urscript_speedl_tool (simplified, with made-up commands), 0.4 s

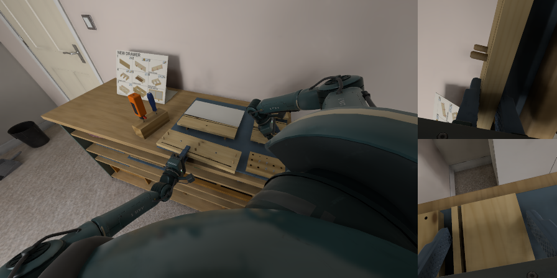R 345 508 494, 66 71 -24, -34 0 -94, 95. L -96 504 416, 36 0 93, 0 100 0, 18. Base. Head -40 46. Camera 548, 0 72 70, 100 0 0

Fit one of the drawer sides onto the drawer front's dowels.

right: speedl(in_tool([-0.011, 0.001, 0.010, 0.00, 0.00, 0.00]), a=5)
right: rq_move(35)
left: speedl(in_tool([0.000, 0.000, 0.000, 0.00, 0.00, 0.00]), a=5)
left: rq_move(255)
set_base([0.000, 0.000, 0.000])
set_head([0.00, 0.00])
